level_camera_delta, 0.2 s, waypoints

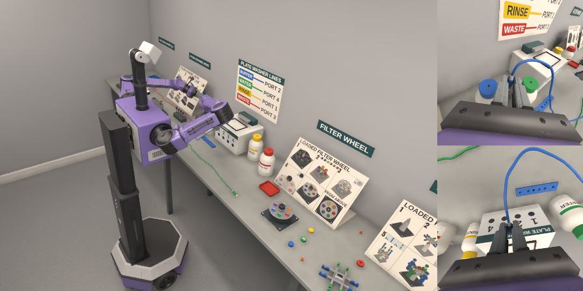R 32 929 1579, 31 93 22, -57 0 82, 14. L -60 877 1900, 91 38 -14, -16 0 -99, 14. Base. Camera 1108, 3 56 83, 100 -5 0

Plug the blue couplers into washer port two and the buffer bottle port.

R499506501500500500486 L499505495500501500486
